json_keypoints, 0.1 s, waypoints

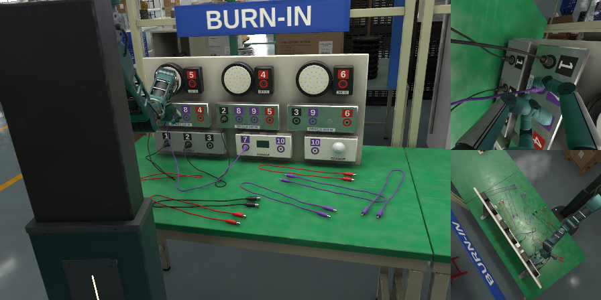R 666 8 183, 74 8 -67, 64 -39 67, 33, tips 0 30 106, 20 12 153, -18 11 152. Base. Camera -819 -360 676, 92 9 -39, 7 -100 -7
{"arm": {"points": [577.2, -1.6, 262.9, 649.2, 18.0, 165.2, 683.1, -2.6, 200.6], "thumb": [0.0, 29.9, 105.9], "index": [20.3, 11.7, 152.8], "middle": [-18.5, 10.7, 152.1]}, "base": [0.0, 0.0, 0.000]}

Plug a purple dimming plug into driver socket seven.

{"arm": {"points": [579.6, -1.7, 263.7, 648.4, 19.0, 163.3, 686.4, -3.7, 201.8], "thumb": [0.0, 29.7, 106.3], "index": [23.5, 13.5, 152.7], "middle": [-21.8, 12.3, 152.8]}, "base": [-0.2, 0.0, 0.000]}
